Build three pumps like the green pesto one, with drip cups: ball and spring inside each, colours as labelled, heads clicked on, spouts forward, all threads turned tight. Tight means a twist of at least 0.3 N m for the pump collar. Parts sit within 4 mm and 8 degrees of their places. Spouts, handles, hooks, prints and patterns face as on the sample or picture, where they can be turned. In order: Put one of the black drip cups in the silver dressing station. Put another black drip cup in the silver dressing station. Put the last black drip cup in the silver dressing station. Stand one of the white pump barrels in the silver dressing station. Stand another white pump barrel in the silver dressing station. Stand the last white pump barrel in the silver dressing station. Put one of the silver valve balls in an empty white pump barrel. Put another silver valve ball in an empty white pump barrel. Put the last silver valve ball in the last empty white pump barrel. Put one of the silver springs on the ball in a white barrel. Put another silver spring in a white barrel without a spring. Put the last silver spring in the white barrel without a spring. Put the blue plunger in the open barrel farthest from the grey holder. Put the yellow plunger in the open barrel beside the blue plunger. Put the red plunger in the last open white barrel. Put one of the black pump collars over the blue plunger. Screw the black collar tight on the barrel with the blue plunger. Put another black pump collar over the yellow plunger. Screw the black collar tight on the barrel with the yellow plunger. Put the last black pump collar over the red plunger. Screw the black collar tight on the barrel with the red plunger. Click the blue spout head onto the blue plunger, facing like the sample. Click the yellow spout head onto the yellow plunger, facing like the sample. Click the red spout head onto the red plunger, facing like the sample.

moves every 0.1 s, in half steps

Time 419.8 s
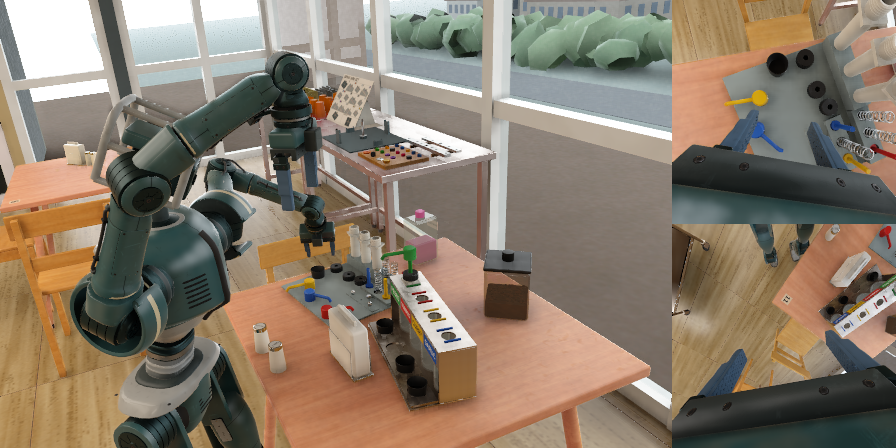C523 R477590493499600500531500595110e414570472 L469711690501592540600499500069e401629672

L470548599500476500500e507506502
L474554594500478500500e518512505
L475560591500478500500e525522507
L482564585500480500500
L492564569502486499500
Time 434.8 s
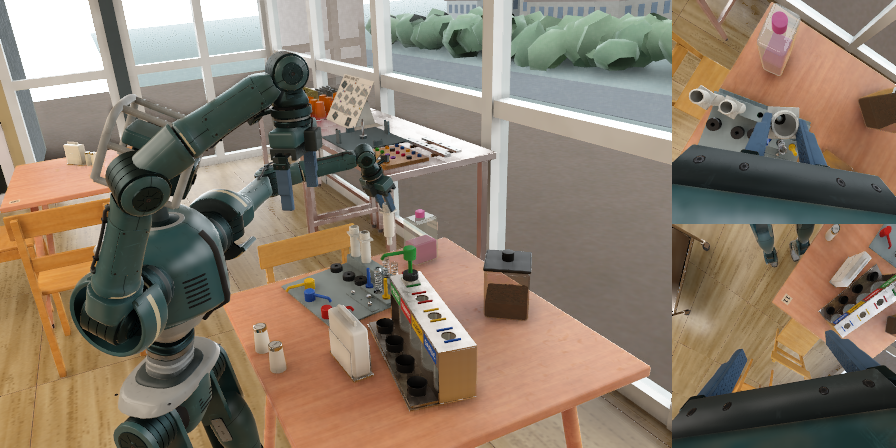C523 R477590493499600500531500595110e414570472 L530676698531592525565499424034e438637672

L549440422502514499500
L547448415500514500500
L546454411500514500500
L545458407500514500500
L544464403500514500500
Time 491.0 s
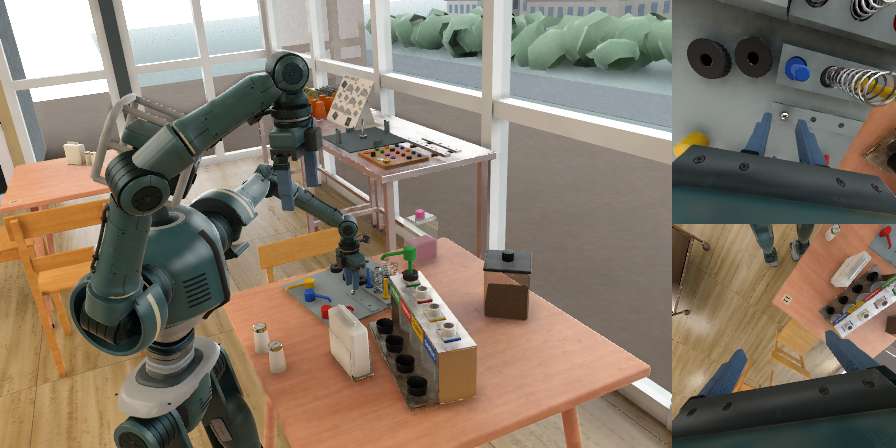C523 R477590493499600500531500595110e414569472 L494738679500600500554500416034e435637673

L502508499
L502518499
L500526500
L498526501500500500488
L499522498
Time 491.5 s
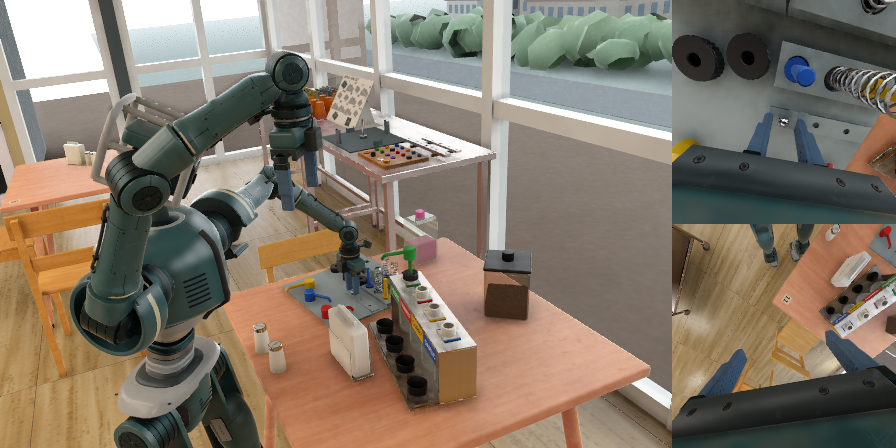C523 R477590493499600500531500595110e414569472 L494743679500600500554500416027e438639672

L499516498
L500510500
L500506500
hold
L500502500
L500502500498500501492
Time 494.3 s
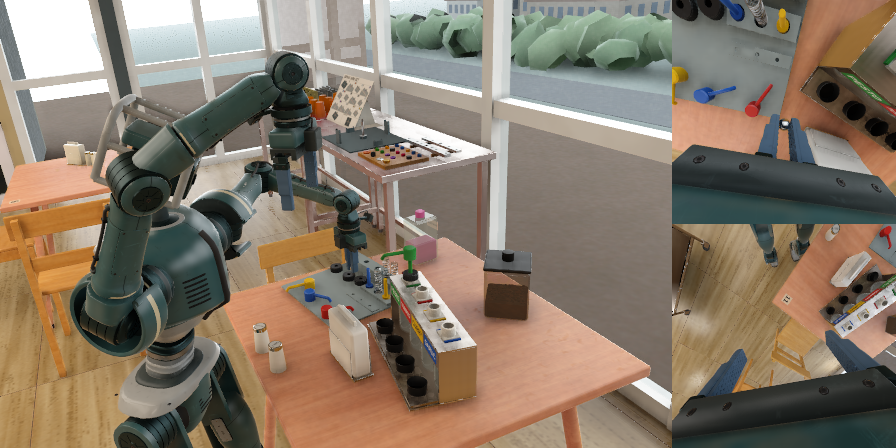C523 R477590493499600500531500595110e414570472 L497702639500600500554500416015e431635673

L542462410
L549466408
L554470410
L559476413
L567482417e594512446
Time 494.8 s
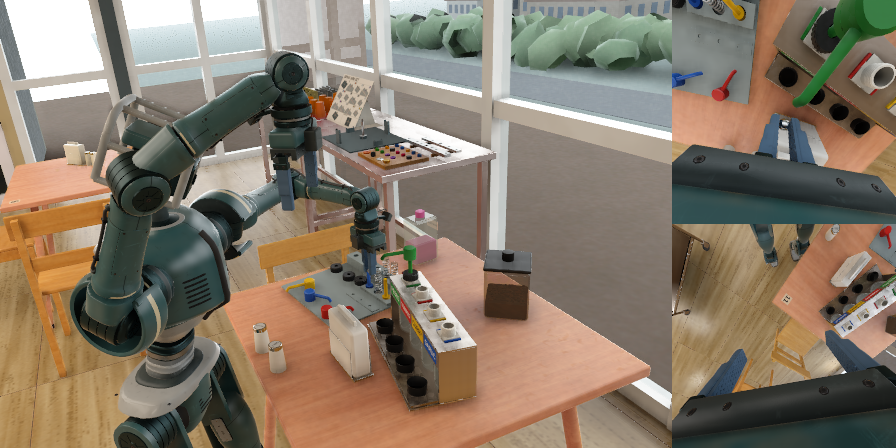C523 R477590493499600500531500595110e414570472 L510693615500600499554500416015e454641665

L575490425e592504438
L585496435
L592508453
L596518473
L585526497
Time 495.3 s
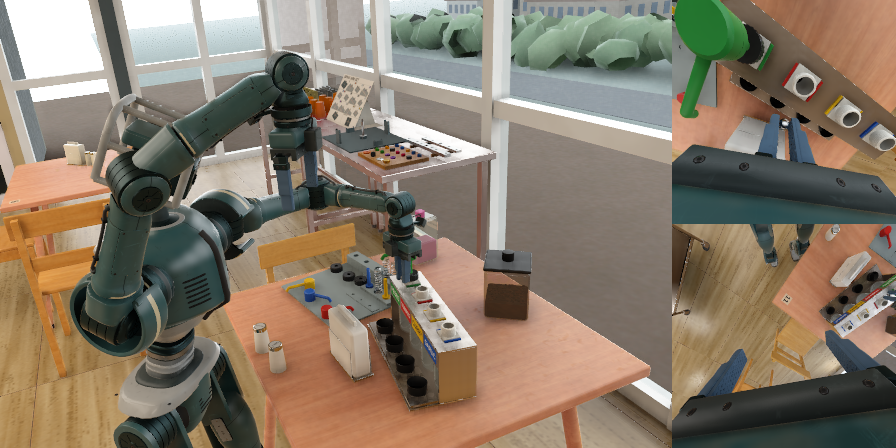C523 R477590493499600500531500595110e414570472 L533693600499600499554500416015e475643648

L569526513
L543520516
L521512513
L506504506
hold
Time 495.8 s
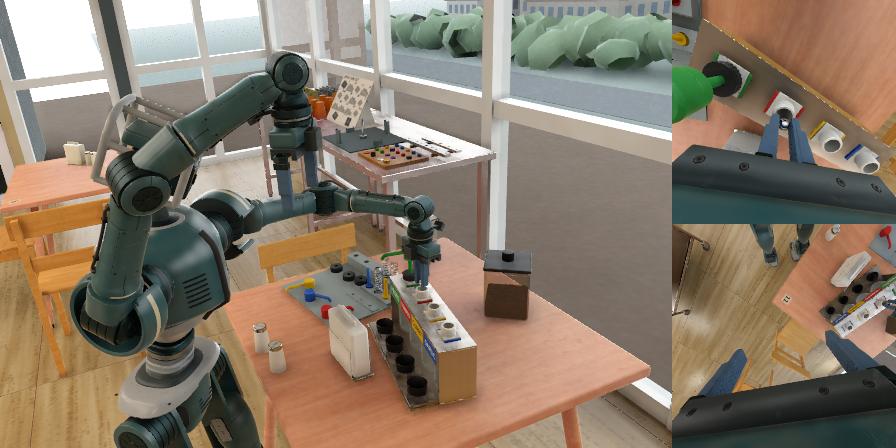C523 R477590493499600500531500595110e414570472 L543697602500600499554500416015e479645642

L501500502
hold
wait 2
L500508500
L500516500502498499500
L500516500
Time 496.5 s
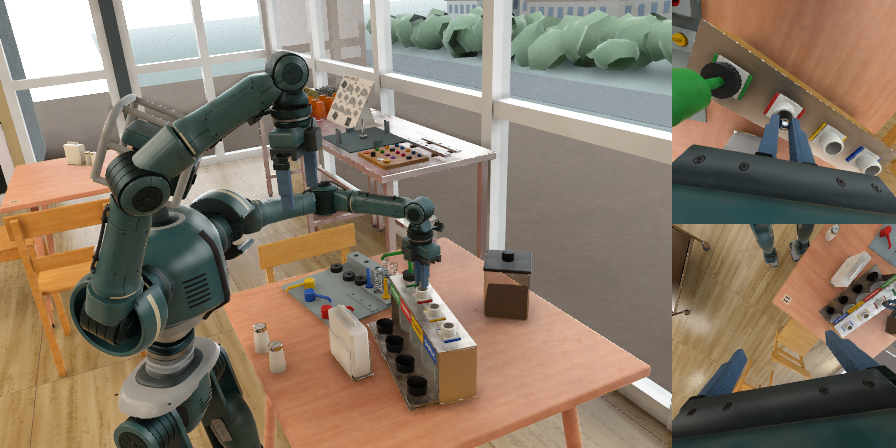C523 R477590493499600500531500595110e414570472 L543699603500600500554500416015e479645642

L499512498
L500510500
L500506500500500500512
hold
hold
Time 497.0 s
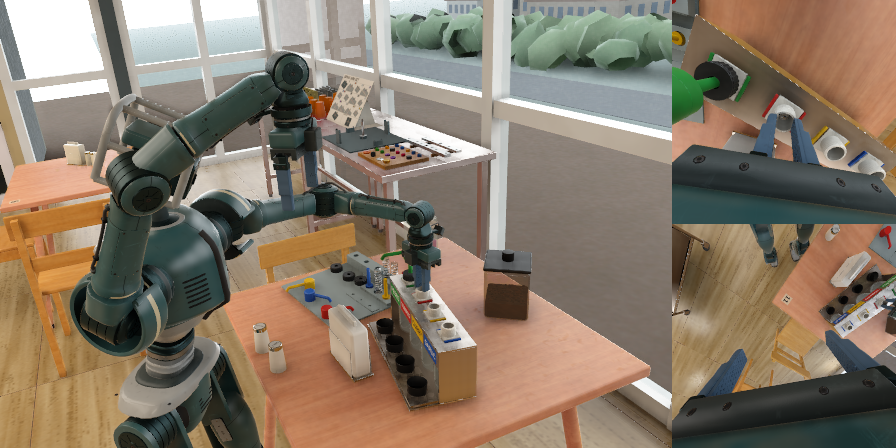C523 R477590493499600500531500595110e414570472 L543701603500600500555500416026e479646642

hold
hold
hold
L501492502
L506484505
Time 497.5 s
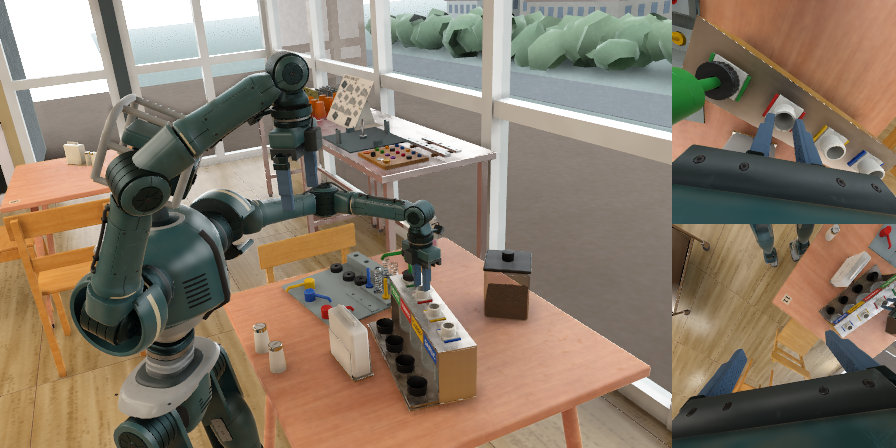C523 R477590493499600500531500595110e414570472 L543700603500600500555500416027e479646642

L524476516
L542474529501500498515
L556472552504500493500
L555472577507498489500
L537476595507498489500e490482516
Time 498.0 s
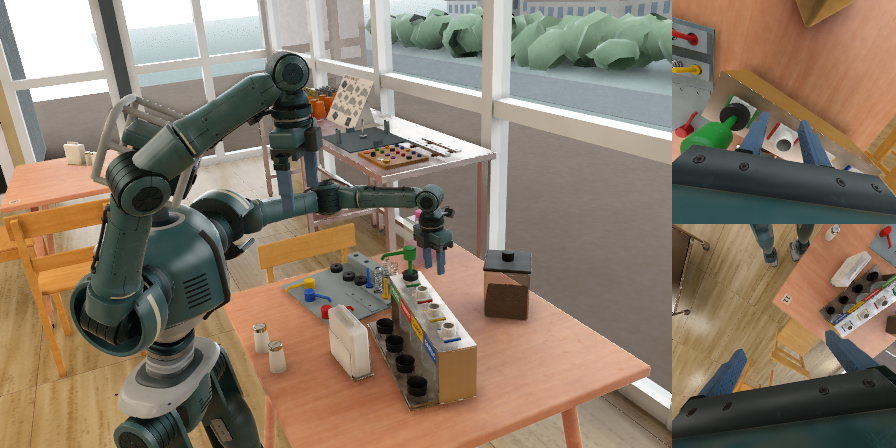C523 R477590493499600500531500595110e414570472 L554693616505600503555500417042e481643640

L515486604507498489500
L495496608507498488500
L480504606507500488500
L469512604509500489500
L461516600509498489500
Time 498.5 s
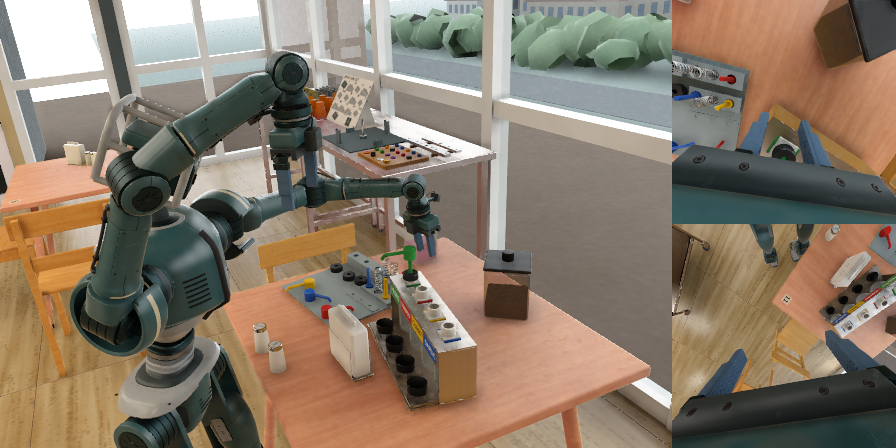C523 R477590493499600500531500595110e414570472 L551694644515598510556500417042e471642653

L453522594507498489500
L448524591507498489500
L445530586507498489500
L441534581507498489500
L435540574507500489500
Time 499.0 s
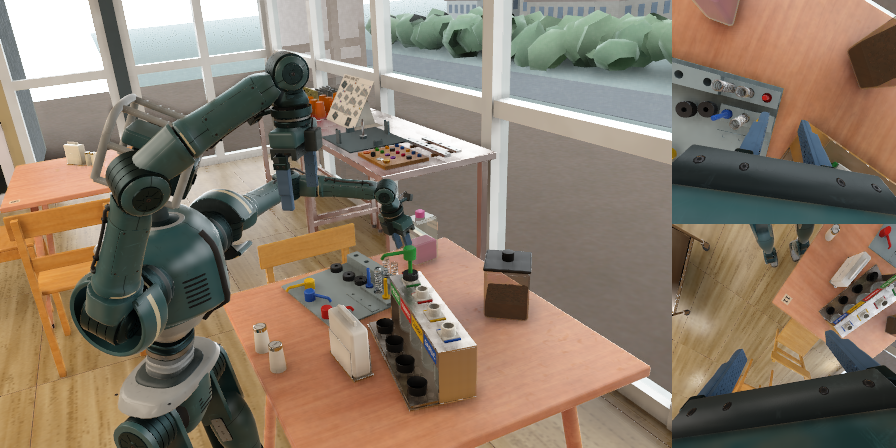C523 R477590493499600500531500595110e414570472 L536701667525595517557500418042e451641667

L431544567507500489500
L427552556507498489500
L429556542505498490500
L439554525504498493500e448486514
L451546511503500495500e462492507
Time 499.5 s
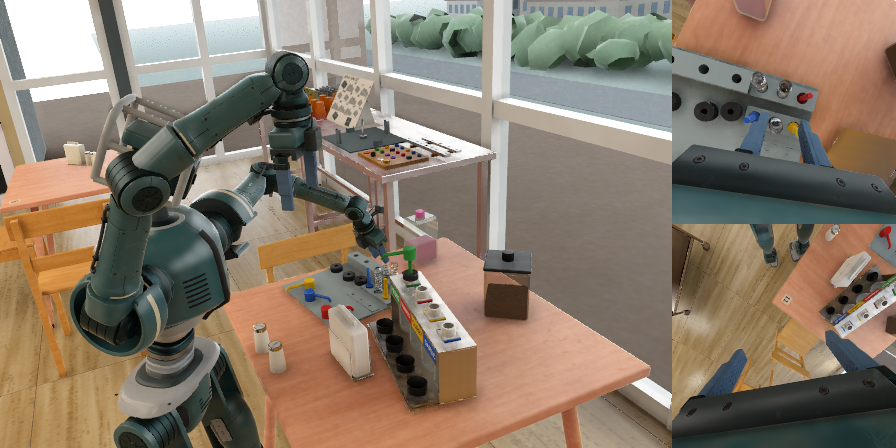C523 R477590493499600500531500595110e414570472 L518714678533592523558500419042e433635673

L471532501e482496503
L483518499e494500502
L495506497
hold
hold
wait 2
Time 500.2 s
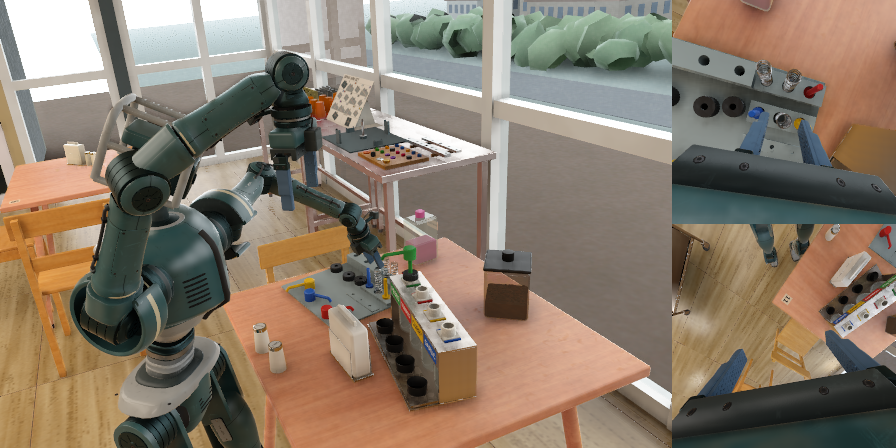C523 R477590493499600500531500595110e414570472 L515718678533591523558500418042e430635673

L500504500500514500500
L500510500500528500500
L501514502500534500500
L500514500500532500500
L500522500500522500500
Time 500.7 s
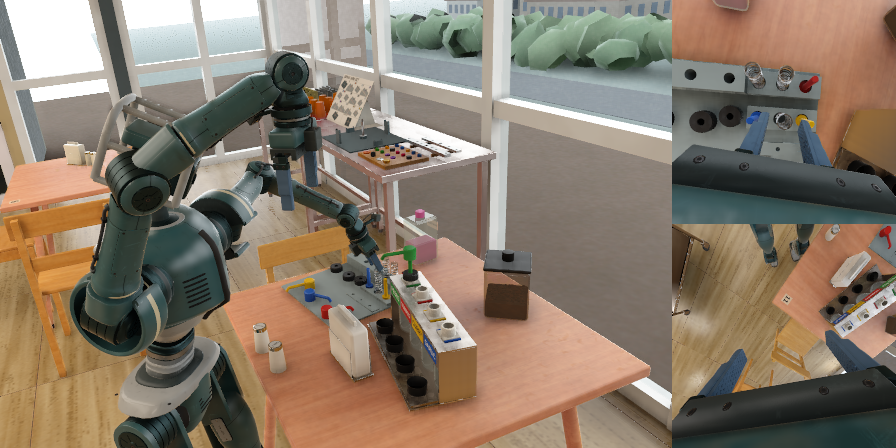C523 R477590493499600500531500595110e414569472 L515720678537591516539500408042e429634674

L499530498500508500488
L499530498
L500522500
L500514500
hold
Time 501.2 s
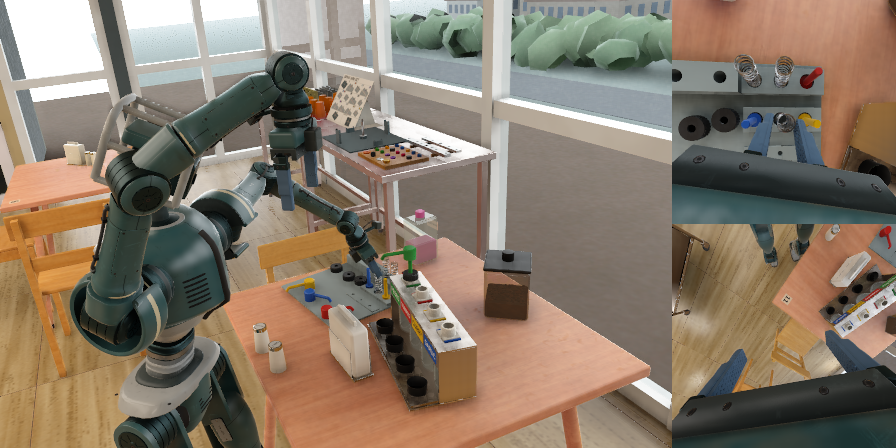C523 R477590493499600500531500595110e414570472 L515727678538591514535500406030e432635673

L500502500
L500500500500500500492
hold
hold
hold
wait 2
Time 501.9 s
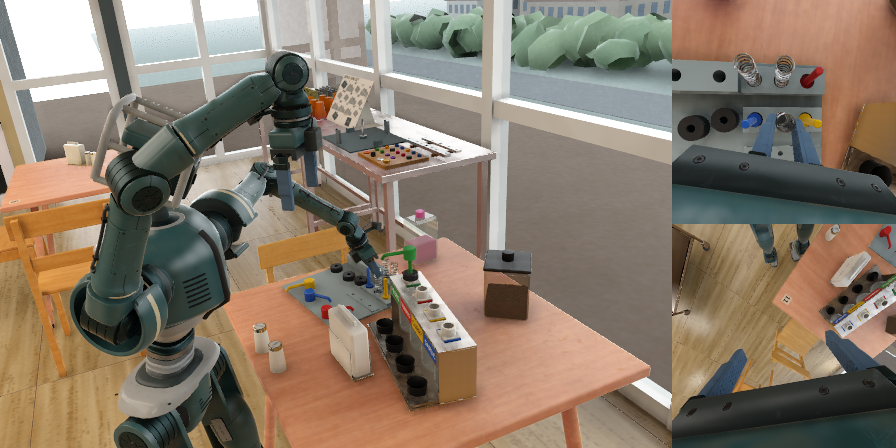C523 R477590493499600500531500595110e414570472 L515727678538591514535500407023e432635673

L500486500
L502470499
L506464500
L515462502
L534452502
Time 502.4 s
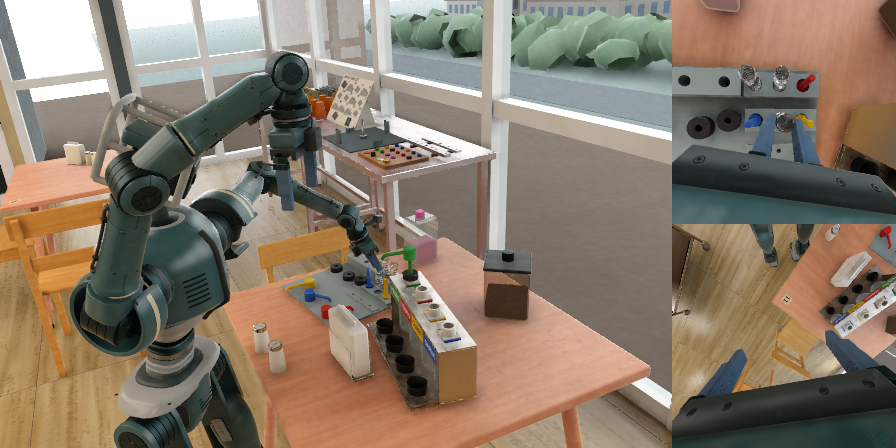C523 R477590493499600500531500595110e414570472 L517720678538591514536500407023e430634673

L554436498500502500500
L564426483
L565424468500504500500
L563426454
L562430441500504500500
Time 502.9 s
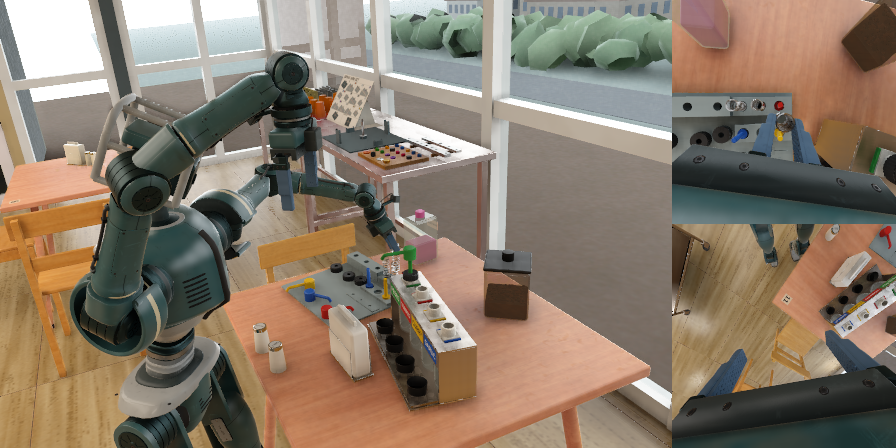C523 R477590493499600500531500595110e414569472 L532702672538592513533500406023e438637672

L556436431
L551442422502502499500
L545448415502504499500
L542452410
L538456407500502500500
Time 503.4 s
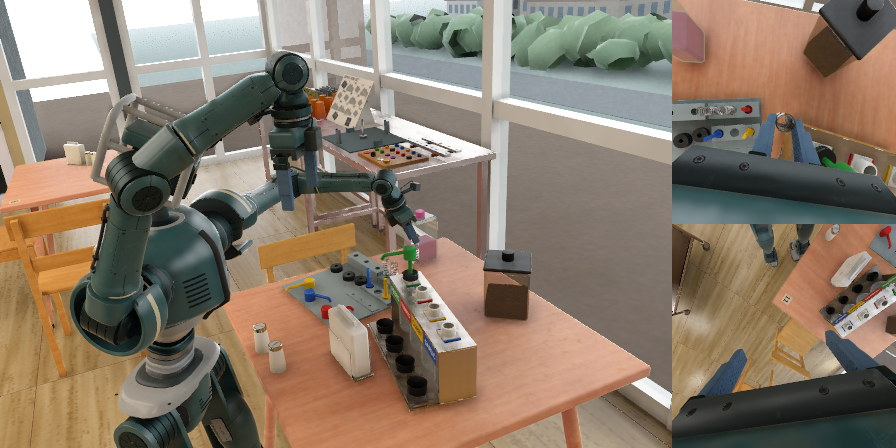C523 R477590493499600500531500595110e414569472 L545687652538592512531500405023e453640666

L535458403500504500500
L533464402e560496463
L530466401499502498500e558494457
L527468398499502498500e557492455
L523474397498504501500
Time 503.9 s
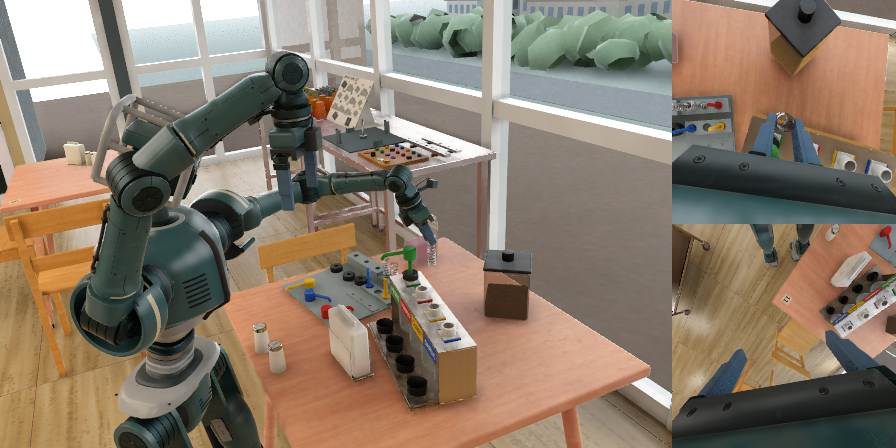C523 R477590493499600500531500595110e414570472 L554677625539592511528500404023e468639655

L522476395500504500500
L520478394500504500500
L517480392
L514484393500504500500
L509490393
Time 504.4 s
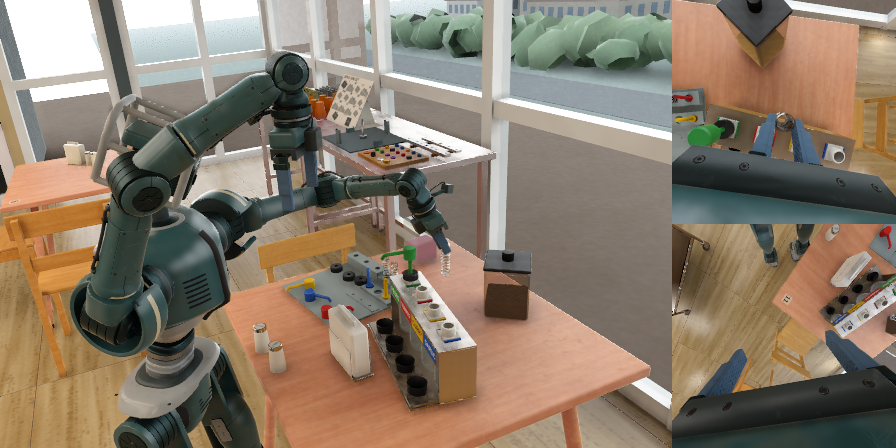C523 R477590493499600500531500595110e414570472 L559672597539592510525500403023e482638639

L507494391500504500500
L504498390e533490429
L500502389499504498500
L490512392
L482524399500502500500
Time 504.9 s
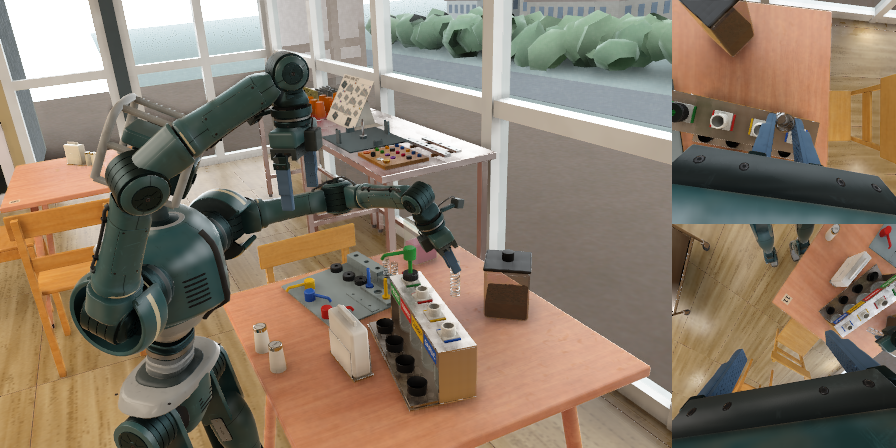C523 R477590493499600500531500595110e414569472 L559672568539592509522500402023e491637620

L476532420
L470534444498502501500
L477526472
L486516490
L495506497
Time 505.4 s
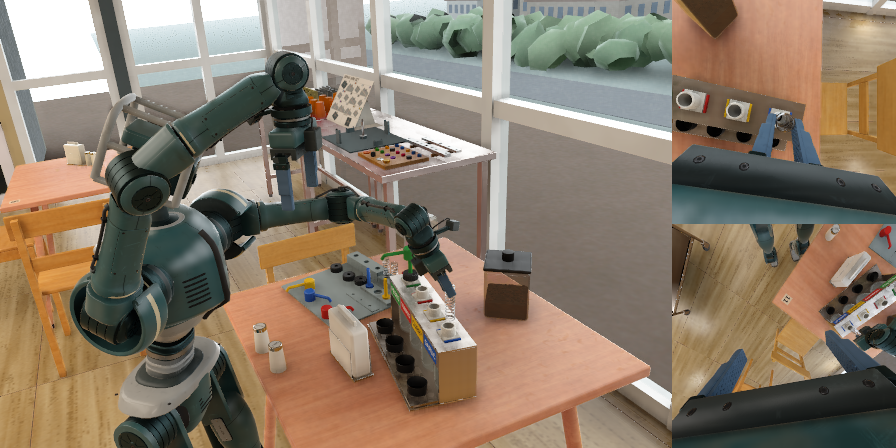C523 R477590493499600500531500595110e414569472 L553679555539592508521499402023e493640613

hold
L500500500
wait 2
L499508502502498499500
L499516502
L499520502
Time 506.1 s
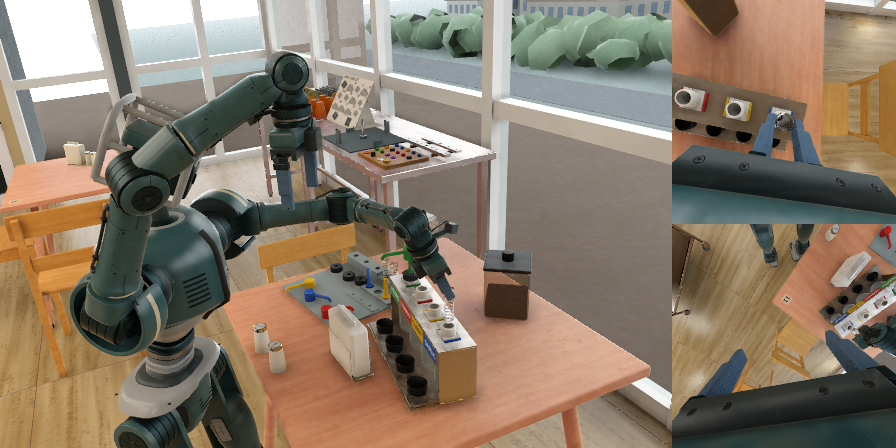C523 R477590493499600500531500595110e414569472 L553681555539592509522500402023e493641613

L500516500
L500516500
L500514500
L498516501501500502500
hold
